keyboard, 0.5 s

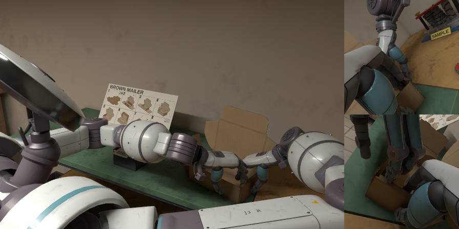R 310 595 874, -2 100 3, -75 -4 66, 3, tips 22 48 151, 31 71 154, 5 71 153. L 221 550 825, 31 92 23, -87 37 -32, 61, tips 21 -18 153, 30 -103 155, 6 -97 155. Base. Camera 1470, 1 34 94, 100 -3 0

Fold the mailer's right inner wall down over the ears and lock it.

R> x3 L> f7 x15 index 0 5 -1
